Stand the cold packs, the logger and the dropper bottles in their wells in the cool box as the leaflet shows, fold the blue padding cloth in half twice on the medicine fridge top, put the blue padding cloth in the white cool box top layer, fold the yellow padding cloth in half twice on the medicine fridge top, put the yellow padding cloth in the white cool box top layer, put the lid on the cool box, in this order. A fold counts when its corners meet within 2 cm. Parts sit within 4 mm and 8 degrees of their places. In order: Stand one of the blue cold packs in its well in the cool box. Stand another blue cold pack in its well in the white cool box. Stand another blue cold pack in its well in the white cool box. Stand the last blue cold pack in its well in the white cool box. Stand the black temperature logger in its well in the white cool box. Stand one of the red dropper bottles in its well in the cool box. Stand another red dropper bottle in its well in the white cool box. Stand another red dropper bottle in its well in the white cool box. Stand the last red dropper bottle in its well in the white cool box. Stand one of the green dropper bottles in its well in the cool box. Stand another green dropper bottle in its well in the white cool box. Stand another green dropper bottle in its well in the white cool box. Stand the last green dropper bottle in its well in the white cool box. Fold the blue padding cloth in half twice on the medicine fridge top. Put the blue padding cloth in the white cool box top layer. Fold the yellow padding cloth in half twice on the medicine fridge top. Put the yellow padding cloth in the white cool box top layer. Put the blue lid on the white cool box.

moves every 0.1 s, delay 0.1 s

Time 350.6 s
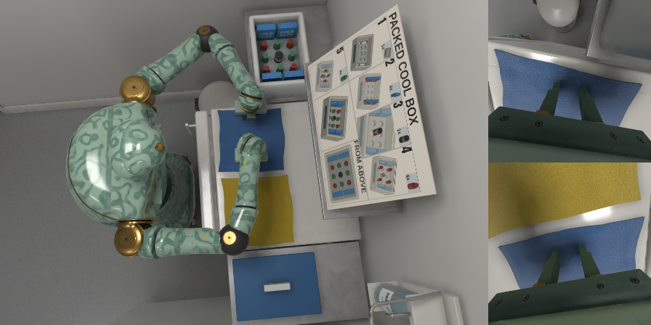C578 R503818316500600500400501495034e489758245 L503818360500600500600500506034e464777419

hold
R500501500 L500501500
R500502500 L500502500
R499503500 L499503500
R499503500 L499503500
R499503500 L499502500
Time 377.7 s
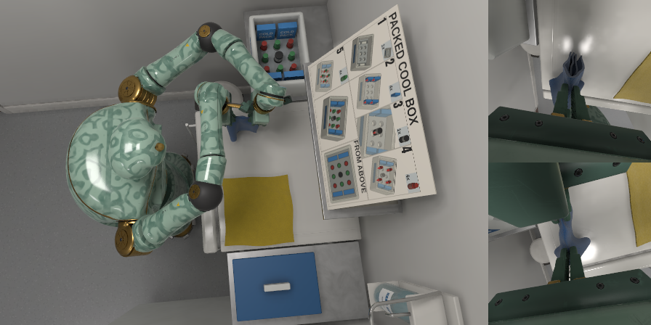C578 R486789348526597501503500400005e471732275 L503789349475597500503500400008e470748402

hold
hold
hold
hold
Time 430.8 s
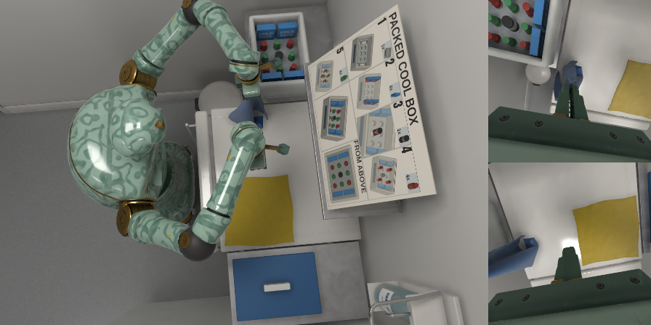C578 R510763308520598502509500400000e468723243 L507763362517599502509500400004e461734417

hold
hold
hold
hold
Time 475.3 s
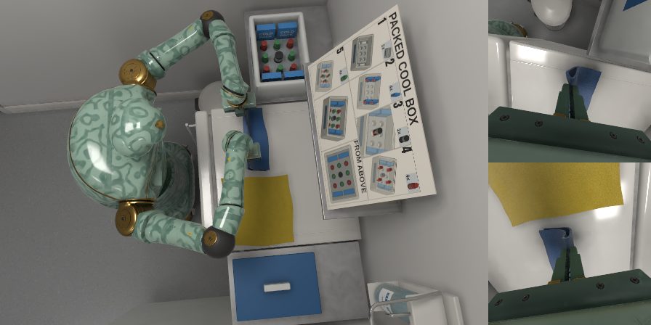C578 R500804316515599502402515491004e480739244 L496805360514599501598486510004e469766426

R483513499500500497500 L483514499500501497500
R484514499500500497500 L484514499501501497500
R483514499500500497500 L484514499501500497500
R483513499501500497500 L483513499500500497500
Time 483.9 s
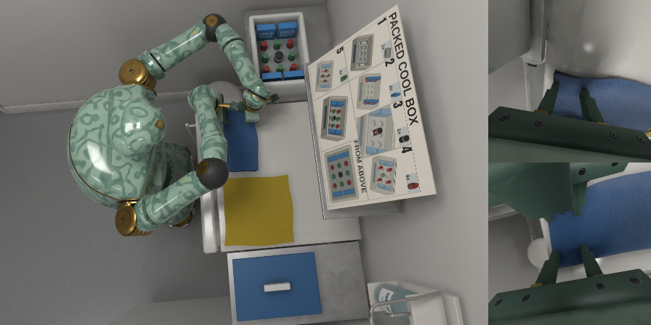C578 R481817360534594503509500400038e475740291 L499818361483599499510500400038e471766423

R501502500 L499503500
R501502500
hold
L499502500
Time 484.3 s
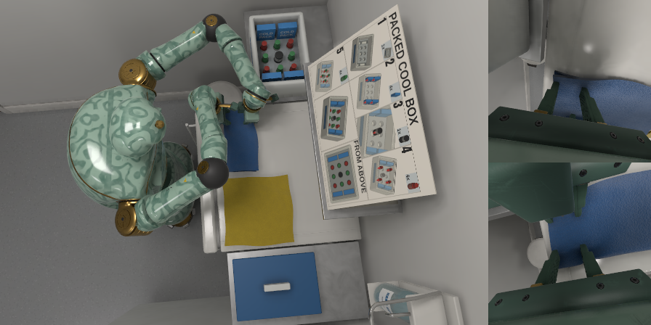C578 R481818360534594503509500400038e475740291 L499819361483599499510500400038e471767423

R500501500500500500493 L499502500500500500493
R501502500 L499502500
L499503500
L499503500500500501500
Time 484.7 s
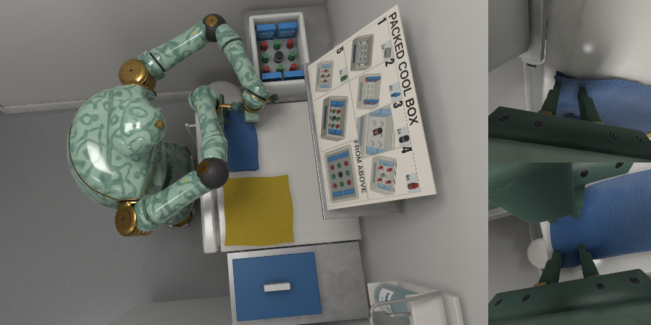C578 R481818360534594503509500400032e475741291 L499819361484599499510500400031e471767423

R500502499500500499496 L499502500500500501495
hold
hold
hold
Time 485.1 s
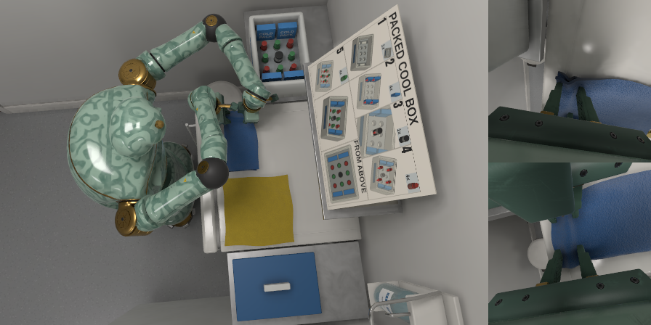C578 R481818360535594504509500400028e475740291 L499819361483599498510500400027e471767423

R500502499499500501494 L499503500500500500495
hold
R501503500500500500495 L500502500500500500494
hold
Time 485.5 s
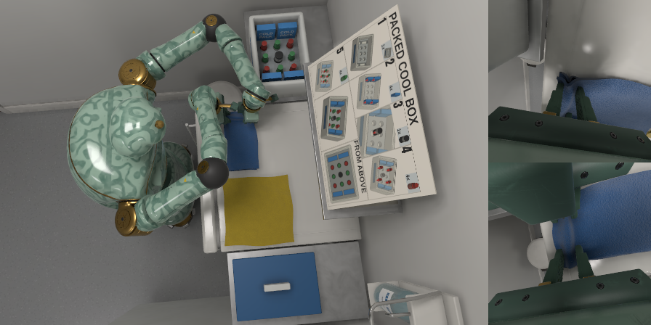C578 R481818360534594503509500400018e475740291 L499819360484599498510500400018e471767423

R500502500500500500494 L500503501500500501494
hold
R500503499500500500493 L500503500500500500493
R500503499500500500493 L500503500501500500493
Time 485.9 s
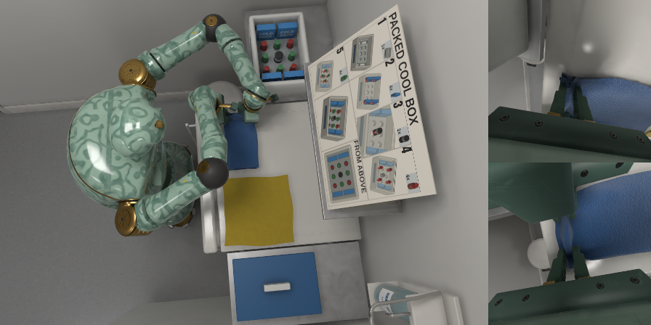C578 R481818360534594504510500400011e475740291 L499819360483599498509500400012e471767423

R500502499499500500495 L500503500501500500494
R500502499499500501495 L500503501500500500494
R500503499500500501495 L499503501500500500495
L500503500500500501495
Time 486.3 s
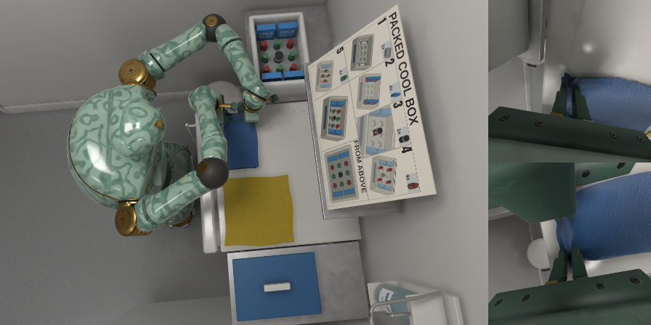C578 R481818360534594504510500400010e475740291 L499819361484599498509500400010e471767423

L500503500500500501495
R500503499499501500500
hold
hold
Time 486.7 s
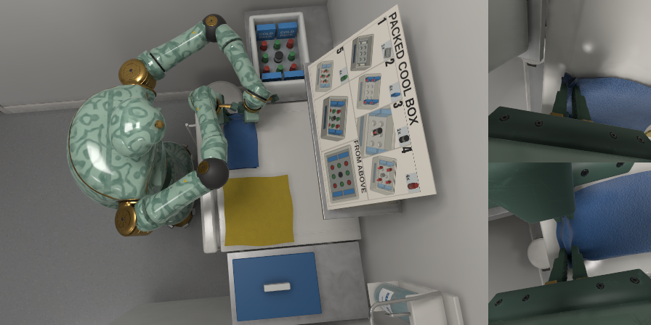C578 R481818360534594504509500400010e475741291 L499819360483599498509500400010e471767423

R500498498500500500500 L500498499501500500500
R500492496501500500500 L500493497
R501486492 L500487493502500500500
R500482490502500500500 L500482490502500500500
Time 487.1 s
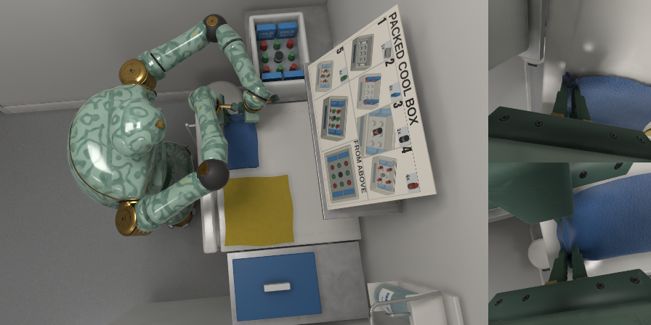C578 R482816359534594504509501400010e475740290 L499817360483598499509501400009e472766422

R500481488502500500500 L500480488503500500500
R500482486502500501500 L500482486503500500500
R500483486502500501500 L501483485
R500483485502500500500 L501483485502500500500
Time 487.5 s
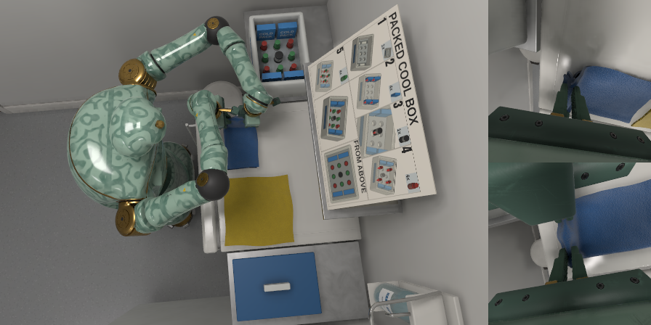C578 R482809354534594507510504401010e476735282 L499810355483598503509504400009e474760416

R501484485502500500500 L500484485503500500500
R500484485503500500500 L500484485503500500500
R500485484503500501500 L501485484503499500500
R501485484503500501500 L501485484503499500500
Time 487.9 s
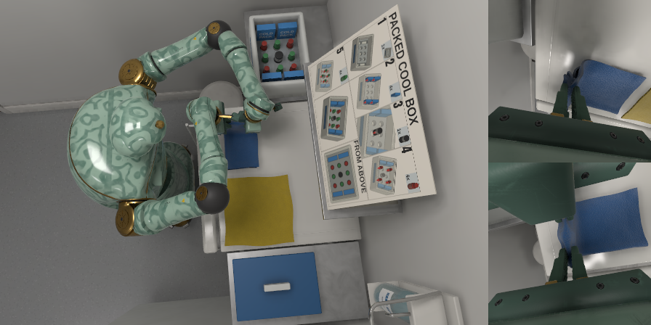C578 R482802347534593511510509401010e476732273 L500802348482598507509508401009e476755409

R501486483503501500500 L501486483503500500500
R500487483503501500500 L501487482504500500500
R500492481503500501500 L501493481504500500500
R501498480504500501500 L501498481504500500500
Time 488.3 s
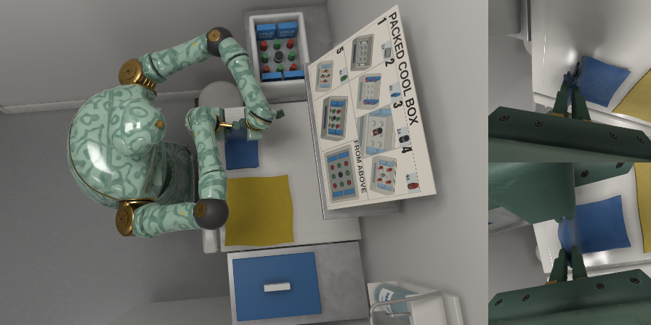C578 R483796340533593516509513401010e476729263 L501797341482598511509513401009e477750399

R501504482504500500500 L501504483504500500500
R500507486503500500500 L500507485503500500500
R500507490 L500506490502500500500
R500504494501500501500 L500504494502500500500
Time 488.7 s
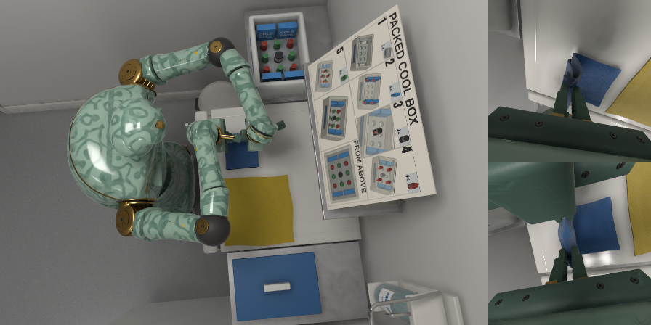C578 R484798333533592520509518402009e477731252 L501799334481597516509518402009e479749390

R499502497 L500502497
R499500499
hold
hold
R499503497501500500500 L499502497
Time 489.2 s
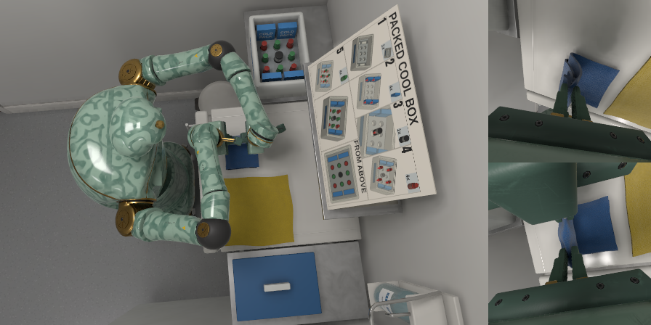C578 R484799332532592521509519402009e477732250 L501800333481597517509519402009e479749387

R499506494502500500500 L500505494501500500500
R499509491502500500500 L500509491502500500500
R500511490502500500500 L500511490503500499500
R500513490502500500500 L500512490503500499500
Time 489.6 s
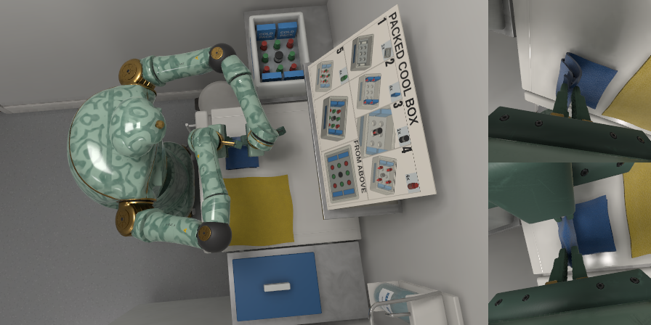C578 R484801330532592523509521403009e478734247 L501802330481596518509520403009e480750385

R499513490502500500500 L500512490502500500500
R499512491502500500500 L500512491502500500500
R499511493502500500500 L500511493502500500500
R499508495502501500500 L500507495502500500500
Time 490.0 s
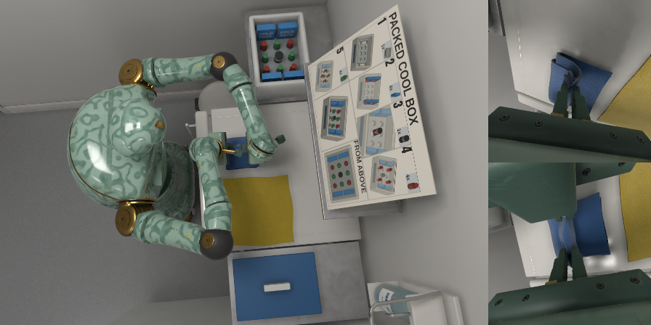C578 R484807326532591525510524403009e479738242 L502807326481596522509524403009e481753379

R499505497502500500500 L500505497
hold
hold
hold
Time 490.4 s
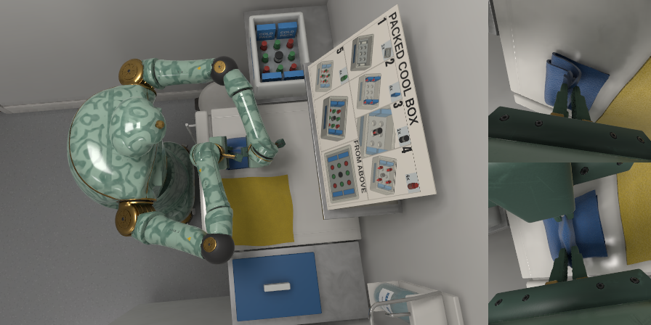C578 R485809324532591528509526404009e479740240 L502810325481595523509525404009e481754377

R499496503 L500495503
R499491506499500500500 L499491506499500499500
R499487510498500500500 L499486510498500499500
R498484513497500500500 L498483513498500500500
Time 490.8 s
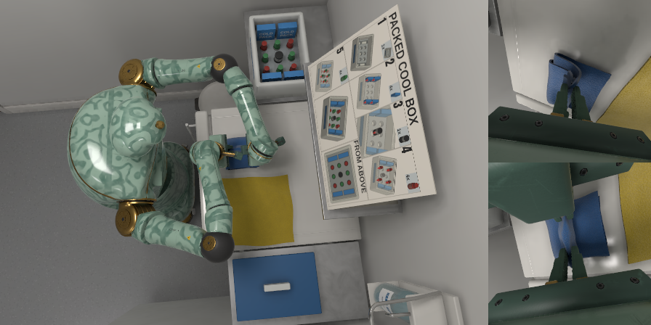C578 R484807326532591527509525404009e479739241 L502808326481596522509524403009e481753378

R498484515497500500500 L498483515498500500500
R498484516497500500500 L498485516497500500500
R498487517496500500500 L499486517497500500500
R498489518496500500500 L499488518497500500500
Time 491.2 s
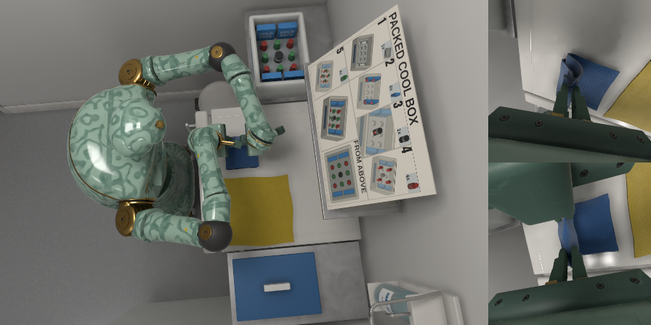C578 R484801331532592523509521403009e478734249 L501802332482597519509520403009e480750386

R498493520497500499500 L498493519497500500500
R498497521497500499500 L498497520497500500500
R498501519 L498501519498500500500
R498503516499500500500 L498503516
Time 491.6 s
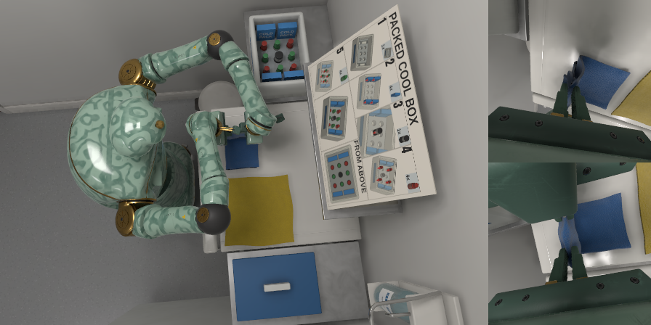C578 R483798340533593517509515402009e477731260 L501799341482597514509515402009e478749396

R499504511 L499504511499500500500
R499503507 L499503507
R499501503500500500500 L499501504
hold
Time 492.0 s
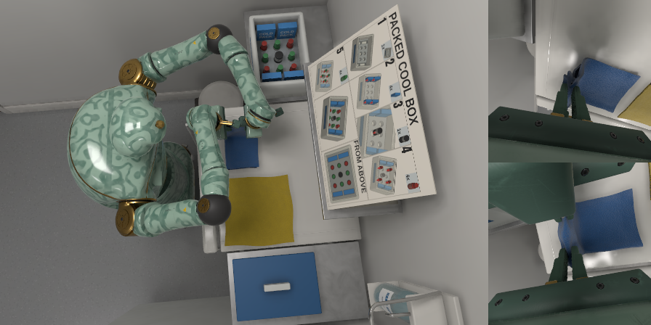C578 R483800344533593517509515402009e477732265 L500800345482598513509514401009e477750402

hold
hold
R500499496 L500499496
R500499492 L500499491501500500500
R500499487501500500500 L501499486
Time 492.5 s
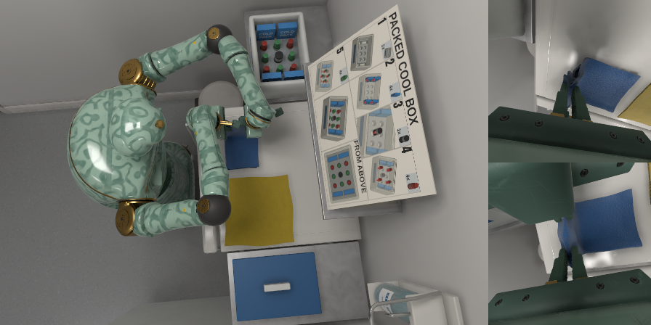C578 R483800344533593517509515402009e477732265 L500800345482598513509515401009e477750402

R500499484502500500500 L501499484502500500500
R500501483503500500500 L501501483502500500500
R500503483503501500500 L501503483503500500500
R500505484503501501500 L501505483503500500500
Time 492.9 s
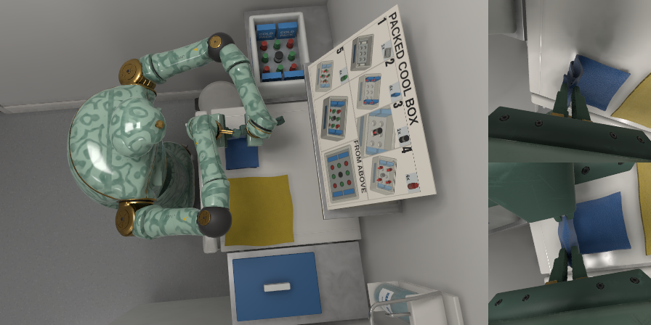C578 R483800338533592520509518402009e478732258 L501800339481597515509517402009e478749394

R500506484503500501500 L500507484503500500500e504506480
R500508485503500500500 L500509485504500500500
R499510486504500500500 L501509486504500499500
R499510488504500501500 L501509488504500499500
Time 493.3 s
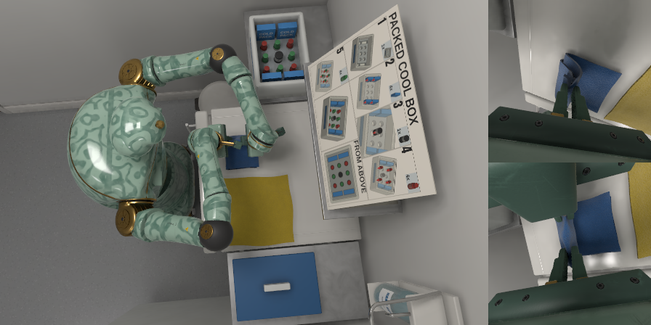C578 R484803331533591524509523403009e478735249 L501804331481596521509523403009e480751385

R500508490503500501500 L500508491503500500500
R500506493502500500500 L500506494502500500500
R499504496 L500504496
L500502498501500500500
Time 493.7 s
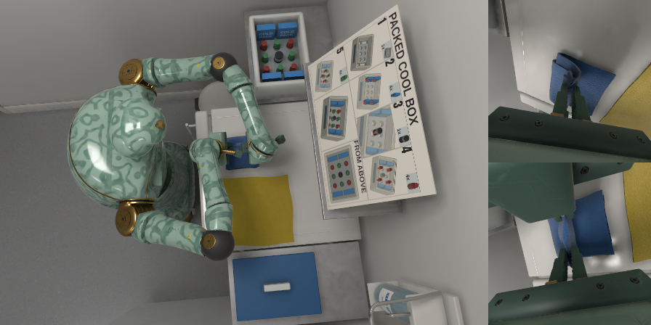C578 R484807327532590529509527404009e479739242 L502807328481595525509527404009e481752379

R499500499
hold
hold
R499501499501500501500 L500500498501500499500
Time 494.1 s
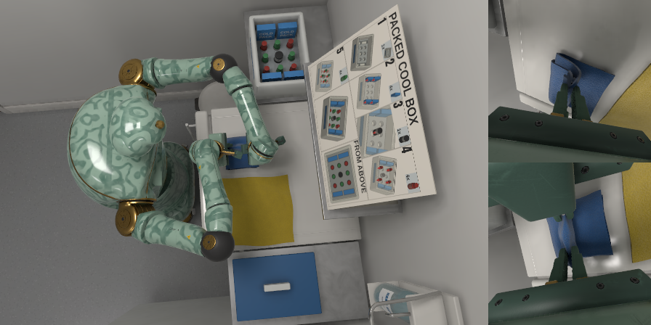C578 R484807327532590528509527404009e479739242 L502808327480595525509527404009e481753378

R499502497 L500501496
R499503494501500500500 L500502494502500500500
R499503493501500500500 L500503494502500500500
R499503494502499500500 L500503494502500499500
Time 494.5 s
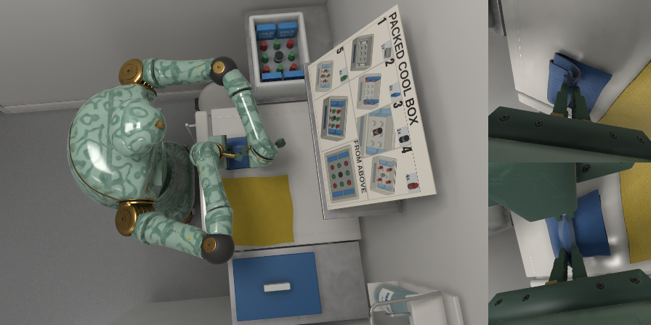C578 R484808325532590530508528404009e479740240 L502809326480594527509529405009e481753376

R499503495 L500503495502500499500
R500502496501500501500 L500502496
R499501497501500501500 L500501497
hold
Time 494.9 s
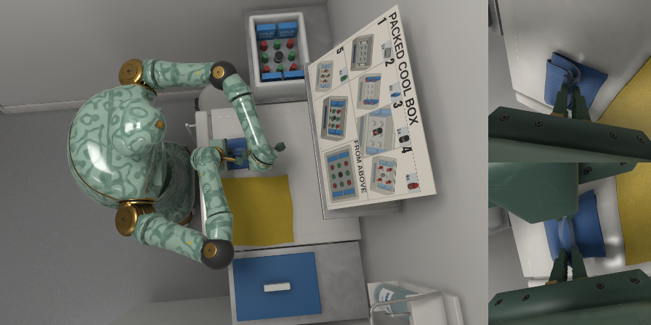C578 R485809323531590532509530405009e479742236 L502810323481594528509531405009e480753372

hold
hold
R499498502 L500498502
R499497504 L500497504500500500500
R499496506499500500500 L499496507499500500500
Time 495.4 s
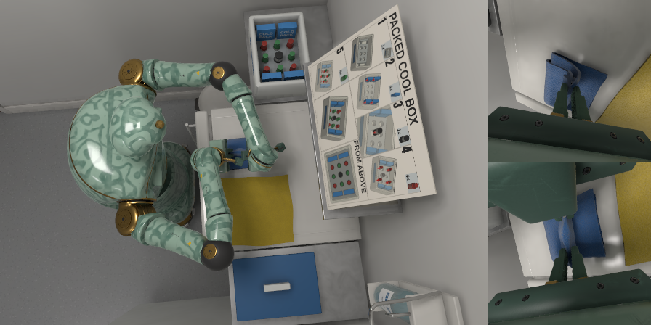C578 R485809323531589532509531405009e479742236 L502810323481594528509530405009e480753372

R498496508 L499496508
R498496508 L499496508499500500500
R499496506499500500500 L499496506499500500500
R499497505 L499496504499500500500
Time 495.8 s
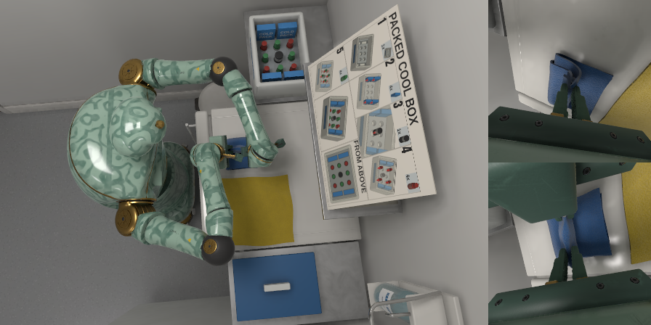C578 R484808326531590531509530405009e479741239 L502809326481594527509529405009e481753376

L499497503
R499499501
L500499501
hold
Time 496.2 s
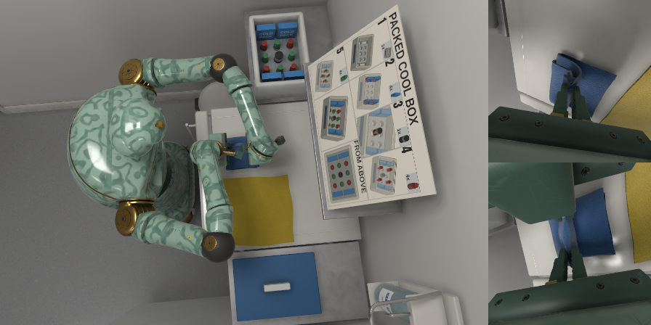C578 R484807327531590530509529405009e480740241 L502808328481595526509528404009e481752378

L500499500500500500500
R499499500500500500510 L499499500500500500510
R499499500500500499508 L499500500500500500508
R499499501499500499512 L499500500500500500505
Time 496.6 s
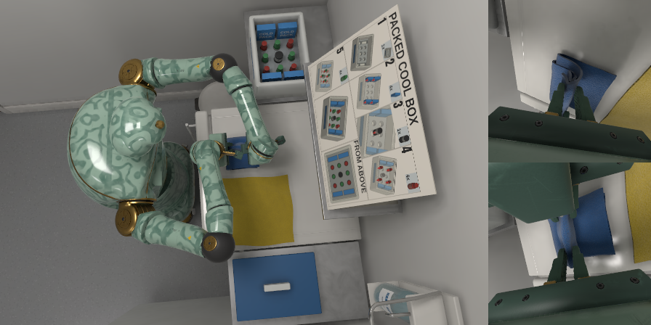C578 R484807327531590530509529405019e480740241 L502808328480595526509528404018e481752378

hold
R500499499499500500507 L499499499500500500507
R500499497 L500499498
R499498496500500500507 L500498496500500500507
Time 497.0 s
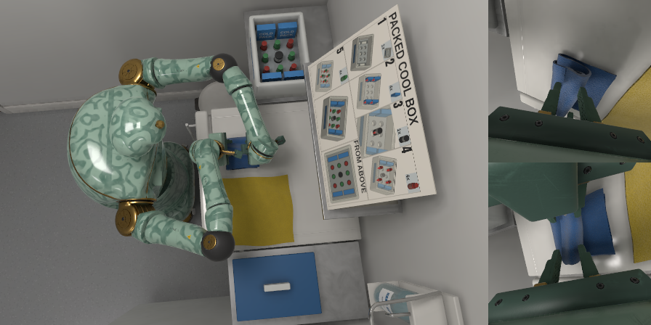C578 R484807327532590529509528404032e479739242 L502808328480595526509528404031e481752378

R499497495 L500497495499500500500
R500495494499501500500 L499495494498500500500
R500493493498501500500 L499493493498500500500
R500490493497500500500 L500490493498500500500
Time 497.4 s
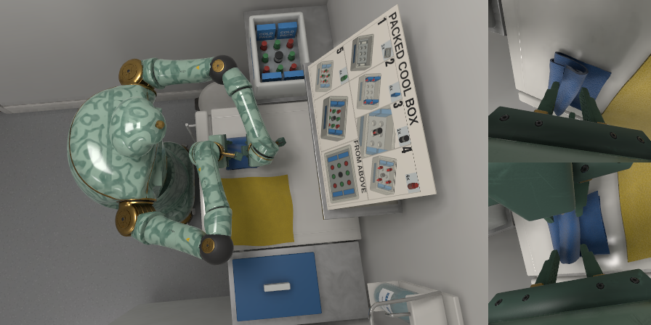C578 R484806325532590528509527404039e479739240 L502806325480595524509526404038e480752376

R500487494497500499500 L500487494497500499500
R500483497496500499500 L499484496496500499503
R499486499 L499486498496500500500
R499494500498500500500
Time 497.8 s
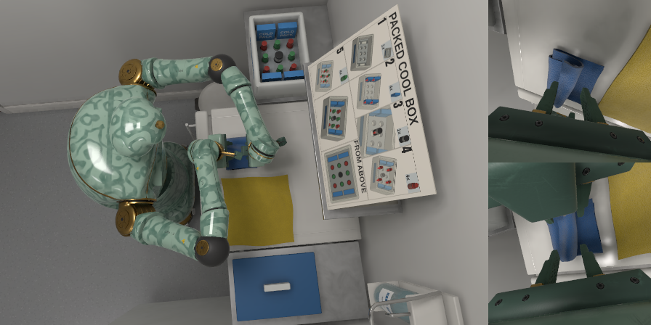C578 R485801323533591525509523403039e476735239 L502802323481596520509522403041e480750376

R500499499
hold
hold
hold
hold
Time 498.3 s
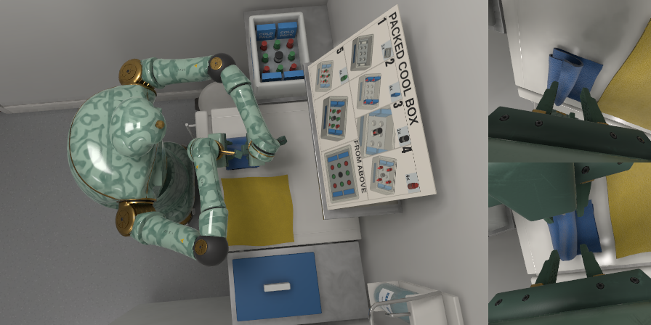C578 R485799322533592523509521403039e475734239 L502800323481596519509521403041e479749376

R499501504499500500468 L499500504499500499466
R499502508497500500500 L499501508498500499500
R499503513496500500500 L499502513496500500500
R499503516495500500500 L499503516495500500500
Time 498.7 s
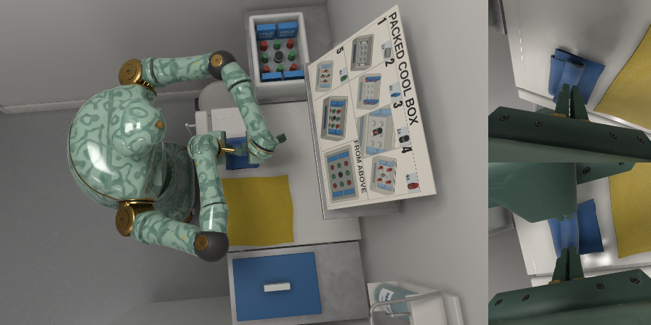C578 R484800325533592521509519402003e476733242 L502800325482597517509519402004e480750379

R499504517495500500500 L498504517495500499500
R498504517495499499500 L498504517495500499500
R498506515495500499500 L498506516495500500500
R499508514495500499500 L499508514495500500500
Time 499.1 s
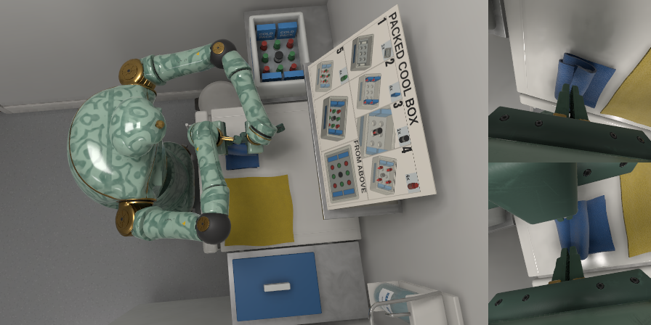C578 R484802332533593514510511401003e477732253 L501802332483598509509511401004e480753390

R499510514495500499500 L499510514494500500500
R499512512495500499500 L499511513494500499500
R498514509495500500500 L499513509496500499500
R499515504496500500500 L499515504497500500500
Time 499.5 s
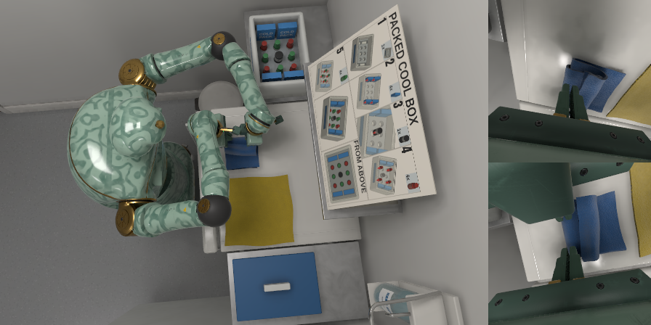C578 R484806336534594507509504401003e477732265 L501806337483599502509503400004e479758401

R499513496 L500514496
R500510489 L500510489499500500500
R500505484 L500505484e505508486
R501501482 L500501482
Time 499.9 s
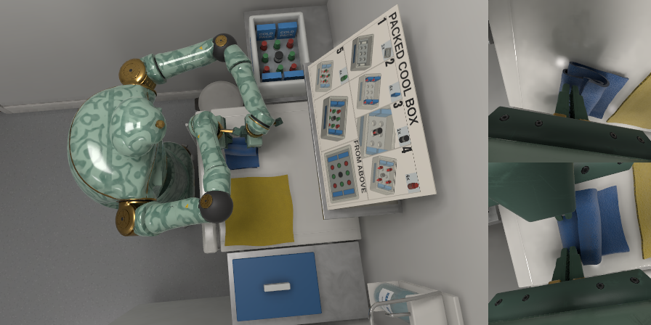C578 R484812335534594504509501400003e478734267 L501812335483599499509501400004e480762402

R501500482 L501500482
R501500481 L501500481
R500500481 L500500481
R500500481 L500500481
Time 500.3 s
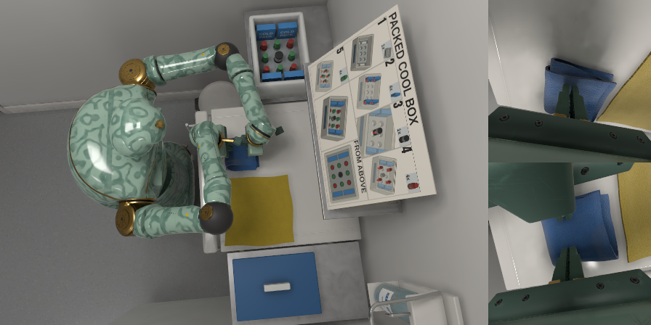C578 R484812327534594504509501400003e478733260 L502813328483599499509501400004e482764395

R501500482 L501500482
R501500482 L501500482
R501496484500500500500 L500496484
R500492486501500500500 L500491486501500500500
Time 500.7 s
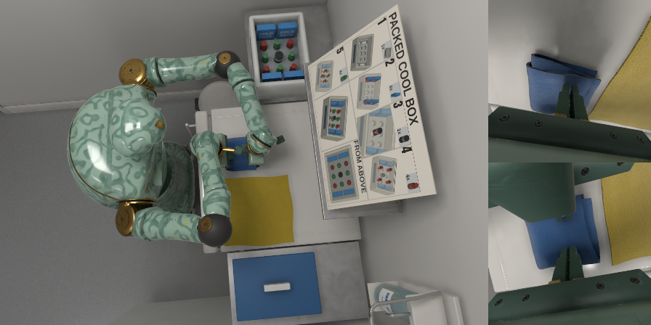C578 R485812319534594504509501400003e478733252 L503813320483599499509501400004e483764387

R499486491502500500500 L500486491503500500500
R499483495503500500500 L500484494503500500500
R500484497503500500500 L499484497503500500500
R500486497503500501500 L499486497503500500500
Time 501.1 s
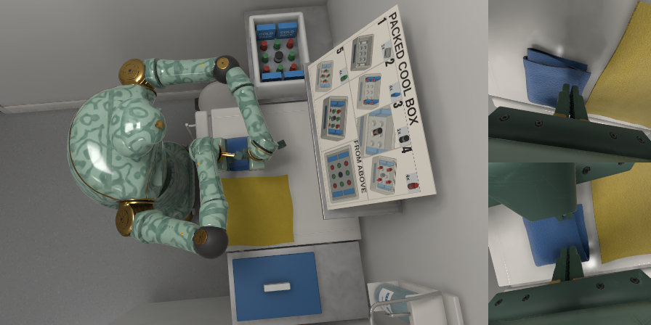C578 R485807316534594508510505401003e475732244 L503807316483598503509504401004e482759380

R500489498 L499489498
R500493499501500500500 L500492499501500500500
R500496500
hold
